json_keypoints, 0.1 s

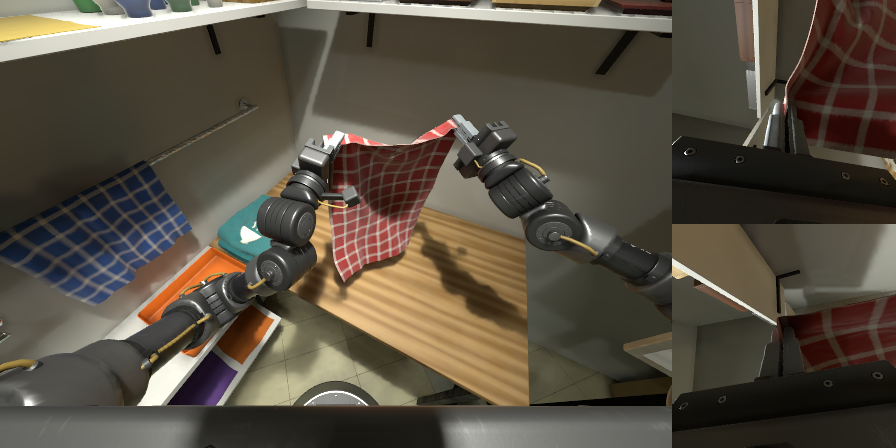R 640 -277 574, 91 34 24, 21 12 -97, 2. L 560 -5 575, 89 -40 20, 24 4 -97, 2. Base. Head 0 49. Camera 128 -1 807, 66 0 -75, 0 -100 0
{"right": {"points": [530.9, -316.9, 545.6, 637.9, -278.0, 584.8, 642.6, -275.4, 563.5]}, "left": {"points": [452.9, 43.3, 550.7, 562.6, -4.6, 564.4, 557.3, -5.5, 585.7]}, "base": [0.0, 0.0, 0.000], "head": [0.000, 0.852]}

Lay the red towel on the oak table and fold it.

{"right": {"points": [530.9, -316.2, 545.8, 638.1, -277.1, 584.1, 642.4, -274.8, 564.7]}, "left": {"points": [452.4, 44.3, 550.9, 561.9, -3.6, 565.7, 557.1, -4.4, 585.1]}, "base": [-29.9, 1.4, -0.098]}
